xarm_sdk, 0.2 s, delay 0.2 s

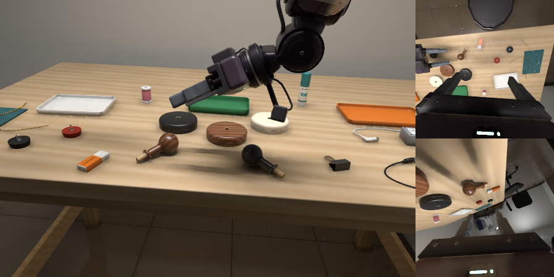R 511 -213 120, -10 87 -49, -96 5 28, 52. L 511 -29 313, 0 0 -100, 0 100 0, 110. Camera 10 -388 308, 87 22 -44, 27 -96 3
right.set_servo_cartesian([511.4, -213.1, 120.2, 150.3, 56.0, -118.0])
right.set_gripper_position(403)
left.set_servo_cartesian([510.8, -28.8, 312.6, 179.9, -0.1, 179.9])
left.set_gripper_position(850)

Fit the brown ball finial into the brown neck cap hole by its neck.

right.set_servo_cartesian([508.8, -188.3, 104.4, 173.2, 47.4, -81.7])
right.set_gripper_position(372)
left.set_servo_cartesian([511.4, -28.5, 312.3, 179.9, -0.1, 180.0])
